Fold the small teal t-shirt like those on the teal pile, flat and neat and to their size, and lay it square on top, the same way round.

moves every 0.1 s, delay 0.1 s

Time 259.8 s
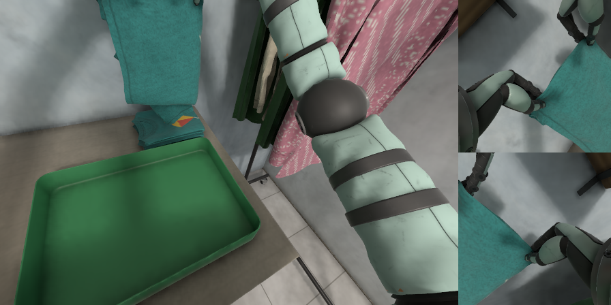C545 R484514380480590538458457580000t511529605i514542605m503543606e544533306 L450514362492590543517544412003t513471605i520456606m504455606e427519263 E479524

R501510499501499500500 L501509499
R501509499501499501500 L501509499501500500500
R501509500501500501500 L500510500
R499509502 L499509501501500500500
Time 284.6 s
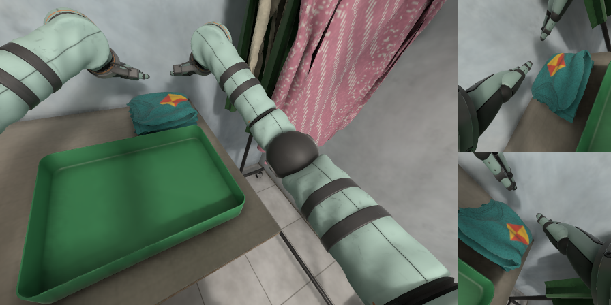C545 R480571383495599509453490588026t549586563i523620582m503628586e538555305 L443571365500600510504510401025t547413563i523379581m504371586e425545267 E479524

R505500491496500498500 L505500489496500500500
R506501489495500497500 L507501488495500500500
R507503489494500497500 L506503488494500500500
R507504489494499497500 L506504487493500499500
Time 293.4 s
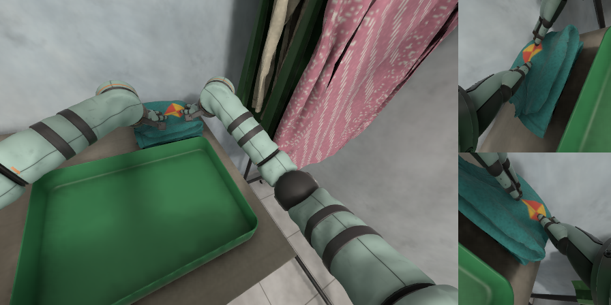C545 R486598374498600504453496588025t547587562i523622578m503629585e548578301 L454599359500600505504505400025t547413563i522379581m504372586e424560266 E479524

Ri500498504
L500499498
R500501498 L500501497
R501504498 L500504497
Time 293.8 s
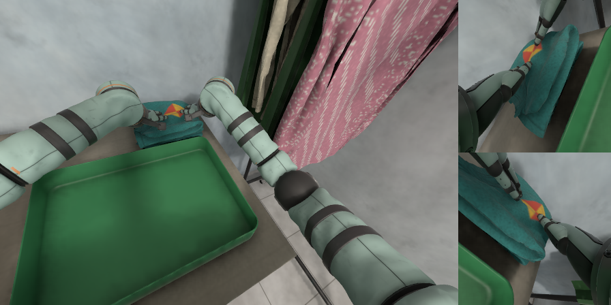C545 R486599374498600504453496588025t547587562i522621581m503629585e548578301 L454599359500600505504505400025t547413563i522379581m504371586e423560266 E479524

R501505497 L500505497
R501504497 L500505497
R501503497
R501502498500500500500 L500500498i500501501
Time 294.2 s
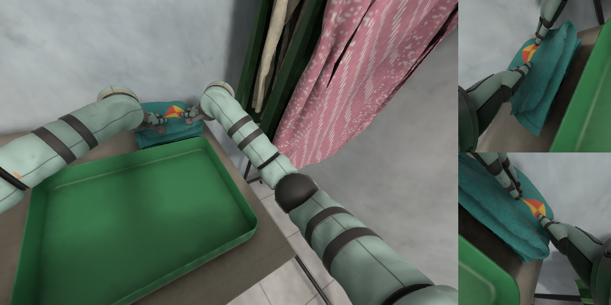C545 R487601374498600504453495588025t547587562i523621581m503629585e549580301 L454601359500600505504505400026t547413563i522379580m503369584e423561265 E479524

L500500498
R500501499m500499501 L500501498m500503503
Ri500498502 Li500501502m500503504
Rm500499502
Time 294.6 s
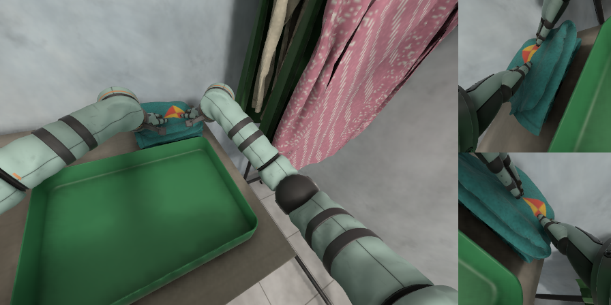C545 R487602374498600505453495588026t547587562i523622580m503630584e549580301 L454601358500600506504506400027t547413563i522378580m503369583e423562265 E479524

Ri499498503 Li500502503m500504505
hold
R501498499i499497503 L500499499m501505505
R501494499i500497503m501498502 L500495499m501505505
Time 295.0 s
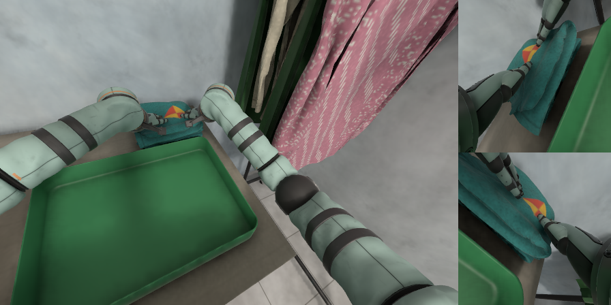C545 R487602374498600505453494588026t547587562i522622580m503630585e549581301 L454601359500600506504506400026t547413563i522379581m504370584e423562265 E479524

R500489499i500497503 L500490499i500502501m500505505
R499484500 L500485500
R499482500m500501499 L499483500499500500500i500500499
R499483500i500501499 L498484501i500498498m500499499
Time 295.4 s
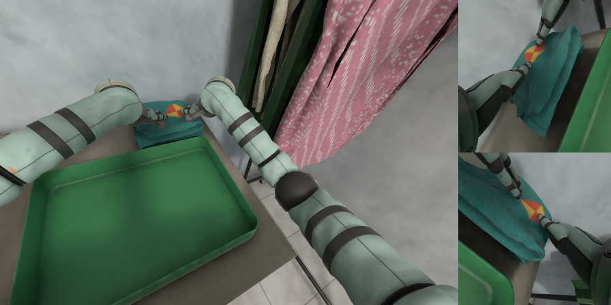C545 R487596374498600504453495588023t547587562i522618583m504628587e548577302 L454596359500600505504505400023t547413563i522381583m504375589e423559266 E479524

R499486501i500502498 L496487502m500497497
R497488504502500501500 L493489503502500500500
R496489506503500502500 L491490505505500500500m500498498
R494491508505500503500 L489492506506500500500
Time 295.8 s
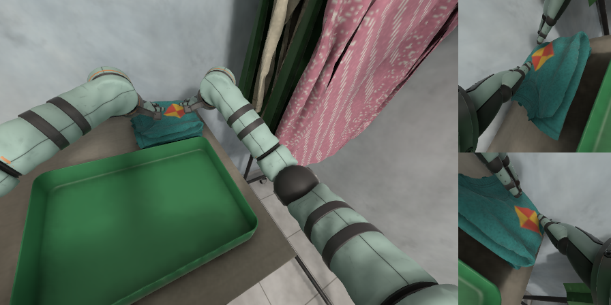C545 R485591376497600506453493588025t547587562i522620582m504629586e547574303 L451592361500600508504508400025t547413563i522379581m504372586e423557266 E479524

R493492509506500503500 L488494506507500501500
R494495508506500503500 L489497506507500501500
R494499507505500503500 L490499506505500500500
R495502506505500502500 L491502506504500500500
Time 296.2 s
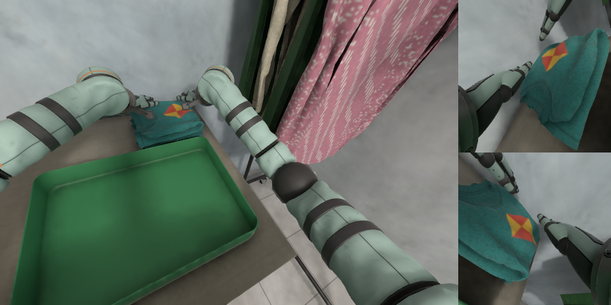C545 R483590380493599514453484587025t547587562i522620582m504629586e546573303 L447591365499599516504516401025t547413563i522379581m504371586e421557265 E479524

R496504506504500502500 L492505506504500500500
R496506505503500502500 L493506505504500500500
R496507504503501502500 L494506505504500500500
R497506503503500502500 L495506504503500500500
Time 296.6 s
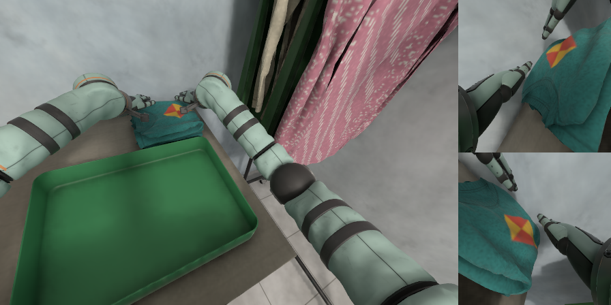C545 R480593383490598519454479586025t547587562i522620582m504629586e545573303 L443593368499598521504521402025t547413563i522379581m504371586e421559265 E479524

R498506502502500501500 L497505502502500500500
R499503501 L498502500
hold
hold
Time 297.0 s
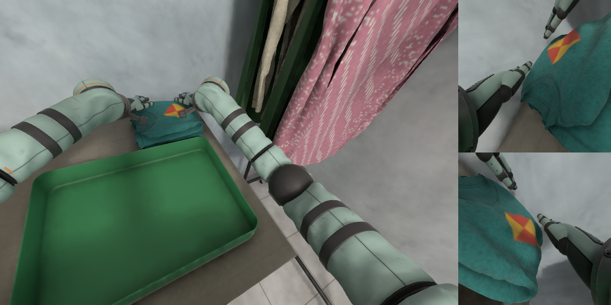C545 R479595385489597521455476586025t547587562i522620582m504629586e544574302 L442596370499597524504524403025t547413563i522379581m504371586e422560265 E479524

hold
L501499498
R500499498
R500501498 L500501498
R500504498 L500504498
R500506499501500500500 L500507498
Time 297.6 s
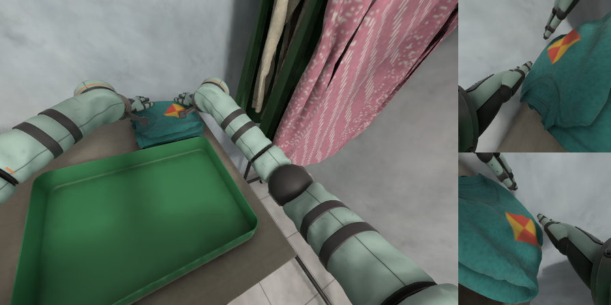C545 R479596385489597521455476586025t547587562i522620582m504629586e544575302 L442597370499597524504524403025t547413563i522379581m504371586e423561265 E479524

R500508499 L500508498501500500500
R500508499 L500508499
R499507499 L500507499
R500506499 L500506498
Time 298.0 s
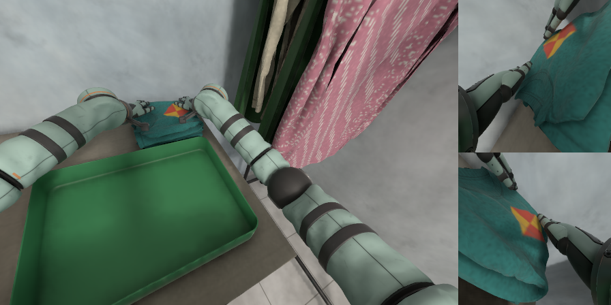C545 R479600385489597522455475586025t547587562i522620582m504629586e544576301 L442600370499597524504524403025t547413563i522379581m504371586e423562265 E479524

R500505499 L500505498
hold
L501499497501500501500
hold
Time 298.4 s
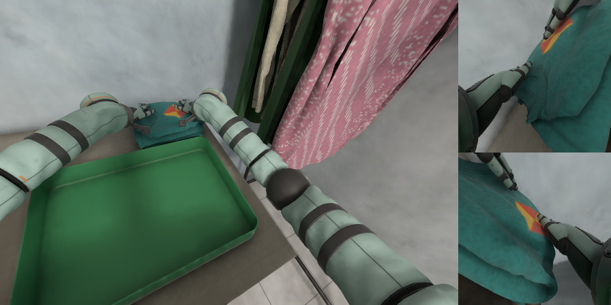C545 R479602386489597522455475586025t547587562i522620582m504629586e543576301 L442603371499597525504525403025t547413563i522379581m504371586e424564265 E479524

L500498497500500500500
L500498498
hold
hold
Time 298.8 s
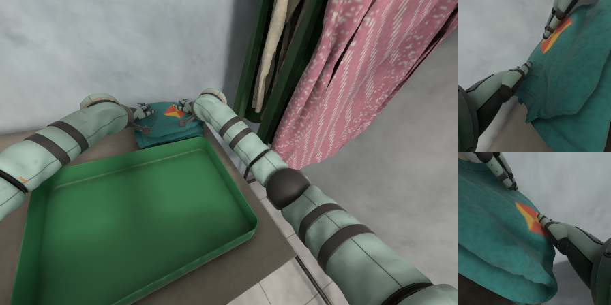C545 R479602386489597522455475586025t547587562i522620582m504629586e543576301 L442603371499597525504525403025t547413563i522379581m504371586e424564265 E479524

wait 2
L501498497
L501497497
hold
L500498497
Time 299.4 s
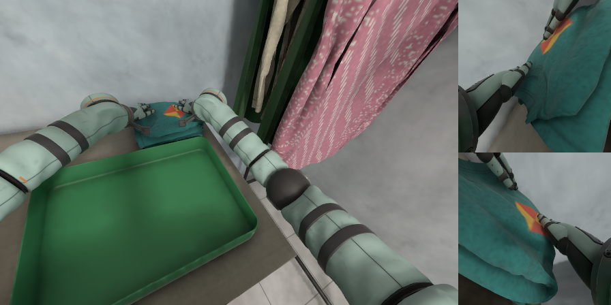C545 R479602386489597522455475586025t547587562i522620582m504629586e543576301 L442603371499597525504525403025t547413563i522379581m504371586e424564265 E479524

hold
hold
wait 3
R501500498 L501500497
R501503498 L501502497
